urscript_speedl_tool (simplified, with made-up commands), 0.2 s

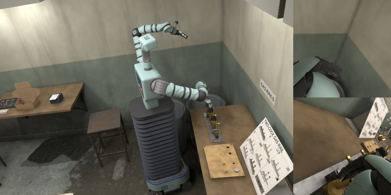R 352 1232 1666, 0 100 0, 32 0 -95, 35, tips 13 16 104, 18 63 105, 4 63 105. L 245 690 2020, 76 53 -37, -20 -36 -91, 81, tips 13 10 103, 18 -89 104, 3 -89 105. Base. Camera 1287, -8 53 85, 99 16 0

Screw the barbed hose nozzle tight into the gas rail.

right: speedl(in_tool([0.000, 0.000, 0.000, 0.00, 0.00, 0.00]), a=5)
right: rq_move(164)
right: set_thumb([0.002, 0.023, 0.000])
right: set_index([-0.002, -0.017, 0.000])
right: set_middle([0.000, -0.019, 0.000])
left: speedl(in_tool([0.000, 0.000, 0.000, 0.00, 0.00, 0.00]), a=5)
left: rq_move(0)
left: set_thumb([0.000, 0.000, 0.000])
left: set_index([0.000, 0.000, 0.000])
left: set_middle([0.000, 0.000, 0.000])
set_base([0.000, 0.000, 0.00])
